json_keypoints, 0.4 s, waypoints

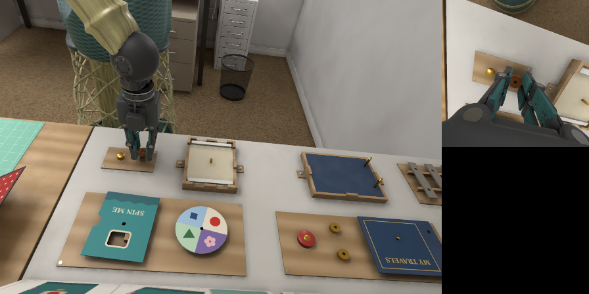R 662 69 42, 1 0 -100, 21 98 1, 22. Camera 1161 79 540, -68 25 -69, 22 97 13
{"arm": {"points": [660.4, 68.4, 161.7, 657.1, 48.5, 41.6, 666.0, 89.2, 41.8]}}

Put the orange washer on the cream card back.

{"arm": {"points": [674.4, 126.8, 181.7, 670.5, 107.7, 61.6, 679.0, 147.1, 61.8]}}
